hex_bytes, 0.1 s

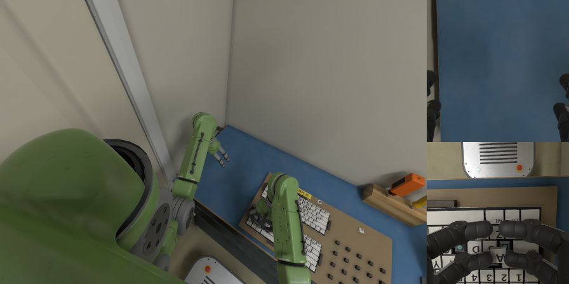R 200 754 201, -12 97 -19, -81 2 59, 5, tips 18 -12 129, 18 9 129, -18 14 131, -18 -14 131. L -5 657 486, 12 98 17, 81 0 -58, 126, tips 18 74 147, 18 -74 147, -18 -74 147, -18 74 147. Base. Camera 791, 0 75 66, 100 0 0

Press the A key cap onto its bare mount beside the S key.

7FE80B80C800800800FFF8008187EB8007D37E58007DA7E78008267E7800800800800800800000800800800800800800800800800800800800800800800
